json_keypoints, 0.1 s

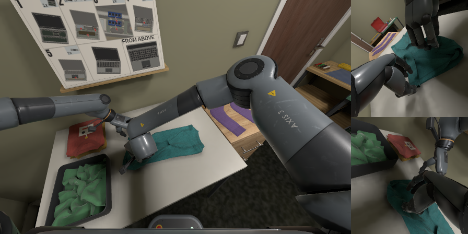R 392 180 62, -3 -3 -100, 72 69 -4, 36, tips 17 21 124, 26 73 125, 6 74 125, -15 73 121. L 522 248 48, 0 0 -100, -4 100 0, 34, tips 17 -22 124, 26 -72 125, 6 -72 125, -15 -72 121. Base. Head 0 49. Camera 128 0 639, 66 0 -75, 0 -100 0
{"right": {"points": [395.7, 183.6, 181.7, 371.6, 161.1, 63.0, 411.9, 199.6, 60.6], "thumb": [17.0, 20.9, 124.0], "index": [25.9, 72.8, 124.8], "middle": [5.6, 73.6, 125.1], "ring": [-14.9, 73.2, 121.0]}, "left": {"points": [522.2, 248.1, 167.9, 520.9, 275.1, 47.9, 523.2, 221.1, 47.9], "thumb": [17.0, -21.6, 123.8], "index": [25.8, -72.0, 124.6], "middle": [5.6, -72.1, 124.6], "ring": [-14.9, -72.4, 121.0]}, "base": [0.0, 0.0, 0.000], "head": [0.000, 0.849]}

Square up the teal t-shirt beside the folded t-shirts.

{"right": {"points": [397.4, 185.7, 170.9, 371.1, 163.3, 52.7, 413.1, 200.1, 49.6], "thumb": [17.1, 20.9, 124.1], "index": [25.9, 73.4, 125.1], "middle": [5.6, 73.6, 125.0], "ring": [-15.0, 72.9, 120.9]}, "left": {"points": [522.6, 247.5, 159.9, 521.7, 274.5, 39.9, 523.1, 220.3, 39.9], "thumb": [16.9, -21.8, 123.8], "index": [25.9, -71.9, 124.6], "middle": [5.6, -72.7, 124.9], "ring": [-15.1, -73.2, 121.1]}}
